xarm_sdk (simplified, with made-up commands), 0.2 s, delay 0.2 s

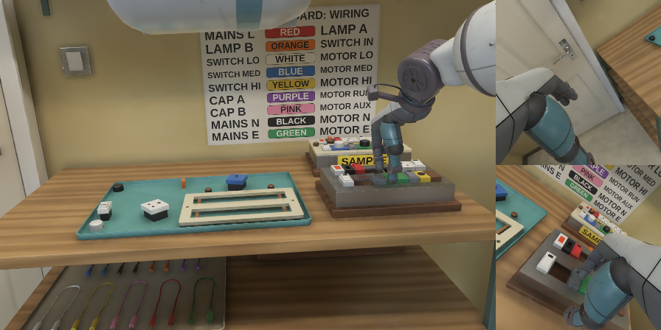R 619 -512 105, 1 1 -100, 100 1 1, 36, tips 21 19 153, 21 97 155, 9 54 93. L 459 576 291, 0 0 -100, -100 0 0, 119, tips 21 14 152, 30 -130 154, 6 -130 154. Base. Camera -235 -196 396, 95 -2 -30, -3 -100 -4
right.set_servo_cartesian([618.6, -511.9, 104.9, 179.6, -0.3, 90.3])
right.set_gripper_position(258)
right.move_thumb(21.1, 19.3, 153.2)
right.move_index(21.3, 97.2, 154.8)
right.move_middle(8.6, 54.4, 92.8)
left.set_servo_cartesian([459.3, 575.8, 290.8, 179.9, 0.2, -90.0])
left.set_gripper_position(850)
left.move_thumb(21.4, 13.5, 151.9)
left.move_index(29.9, -129.6, 153.6)
left.move_middle(5.8, -130.1, 154.5)
base.move(0.0, 0.0, 0.0)

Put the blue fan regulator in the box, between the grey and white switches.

right.set_servo_cartesian([632.8, -488.2, 119.4, 179.7, -0.3, 95.5])
right.set_gripper_position(255)
right.move_index(21.4, 96.7, 154.6)
right.move_middle(8.6, 54.5, 92.1)
left.set_servo_cartesian([459.5, 575.5, 290.4, 179.8, 0.2, -90.0])
base.move(-0.1, -0.1, 0.0)
